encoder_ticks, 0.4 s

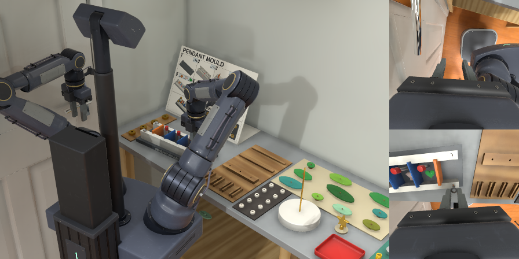R joints -6 40 34 102 -42 64 67, 409 -21 92, 0 0 -100, -9 -100 0, 15. L joints -21 -37 -21 125 -32 91 -1, 182 341 214, 0 0 -100, -9 -100 0, 40. Torso joints 476. Camera -1077 -991 1236, 71 47 -52, 55 -84 0
1981,2503,2436,3212,1565,2774,2809,15,1809,1627,1813,3474,1681,3087,2037,40,476

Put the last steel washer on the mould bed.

1980,2522,2420,3224,1547,2745,2820,0,1809,1627,1813,3474,1681,3087,2037,40,476
